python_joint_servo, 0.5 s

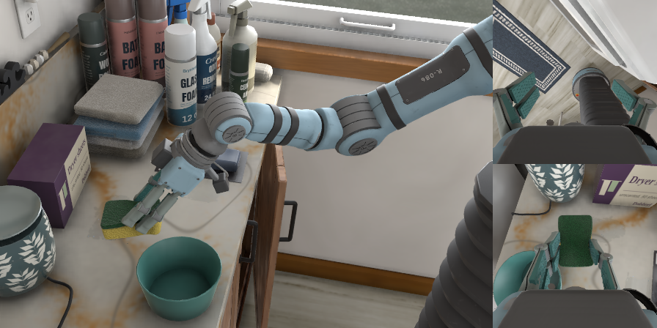R joints 37 28 72 10 -76 22, 564 -470 106, 51 -32 -80, -53 -85 0, 50. L joints 69 0 46 0 -115 0, 552 212 183, 0 0 -100, 0 -100 0, 120. Torso joints 384. Camera 811 152 717, -47 -64 -61, -83 56 6
right.servo_j([0.649, 0.488, 1.250, 0.171, -1.330, 0.381])
right.gripper.move(0.050)
left.servo_j([1.201, -0.001, 0.797, -0.001, -1.999, 0.000])
left.gripper.move(0.120)
torso.move(0.384)

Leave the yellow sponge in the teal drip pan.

right.servo_j([0.731, 0.365, 1.409, 0.177, -1.713, 0.304])
right.gripper.move(0.049)
left.servo_j([1.200, -0.001, 0.799, -0.001, -1.999, 0.000])
